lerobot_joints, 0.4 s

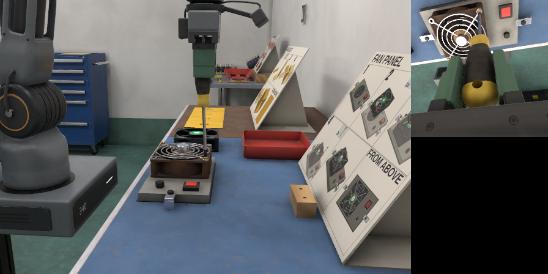R joints 7 2 100 0 78 -8, 440 -48 232, 0 0 -100, 2 -100 0, 31. Torso joints 398. Base. Camera 503 -768 288, -8 97 -25, 100 9 1
{"j1.pos": 7.4, "j2.pos": 2.1, "j3.pos": 99.8, "j4.pos": 0.2, "j5.pos": 78.4, "j6.pos": -8.3, "grip.pos": 33, "t1.pos": 398.4, "forward.pos": 0.0, "left.pos": 0.0, "turn_left.pos": 0.0}

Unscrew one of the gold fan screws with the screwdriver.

{"j1.pos": 7.4, "j2.pos": 2.2, "j3.pos": 99.3, "j4.pos": 0.2, "j5.pos": 79.0, "j6.pos": -8.3, "grip.pos": 23, "t1.pos": 398.5, "forward.pos": 0.0, "left.pos": 0.0, "turn_left.pos": 0.0}
